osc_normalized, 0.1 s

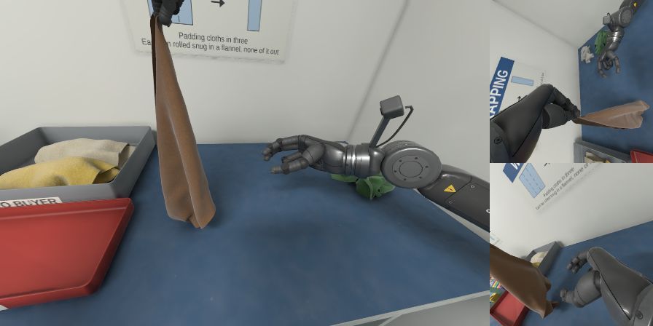R 577 -139 935, -1 94 -35, 100 1 0, 41, tips 15 19 124, 23 74 125, 6 75 125, -10 40 66, -21 40 59. L 572 40 1165, 31 20 -93, -51 86 2, 0, tips 15 -47 124, 25 -49 125, 6 -51 127, -10 -43 56, -22 -42 51. Base. Head -10 12. Camera 284 -18 1131, 82 -17 -55, -16 -98 6

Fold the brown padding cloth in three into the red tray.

[0.000, 0.000, 0.000, 0.000, 0.000, 0.000, 0.14, 0.000, 0.000, 0.000, 0.000, 0.000, 0.000, 0.000, 0.000, 0.000, 0.000, 0.000, 0.000, 0.000, 0.000, 0.000, -0.005, 0.005, 0.000, 0.018, -0.035, -0.095, 1.00, 0.000, 0.000, 0.000, 0.000, 0.000, 0.000, 0.000, 0.000, 0.000, 0.000, 0.000, 0.000, 0.000, 0.000, 0.000, 0.000, 0.000, 0.000, 0.000, 0.000]
